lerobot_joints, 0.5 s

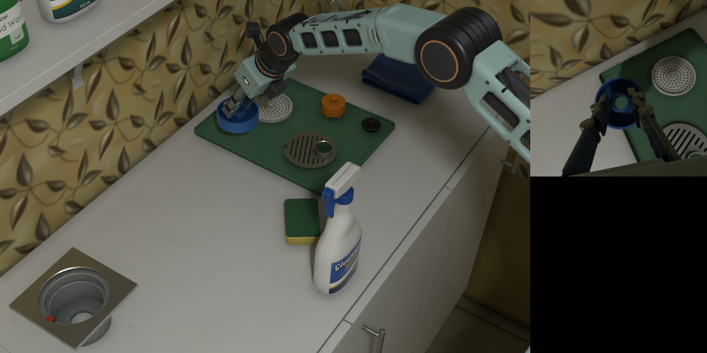R joints 5 62 -1 56 2 29 1, 833 -71 116, 53 -5 -85, -12 -99 -2, 33. Torso joints 428. Base. Camera -2 780 1078, 48 -53 -70, -75 -66 -1
{"j1.pos": 4.7, "j2.pos": 62.1, "j3.pos": -0.9, "j4.pos": 56.4, "j5.pos": 1.6, "j6.pos": 29.5, "j7.pos": 1.0, "grip.pos": 24, "t1.pos": 427.5, "forward.pos": 0.0, "left.pos": 0.0, "turn_left.pos": 0.0}

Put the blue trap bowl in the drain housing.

{"j1.pos": -2.7, "j2.pos": 55.1, "j3.pos": 0.4, "j4.pos": 65.0, "j5.pos": 0.1, "j6.pos": 28.2, "j7.pos": 1.2, "grip.pos": 1, "t1.pos": 427.5, "forward.pos": 0.0, "left.pos": 0.0, "turn_left.pos": 0.0}
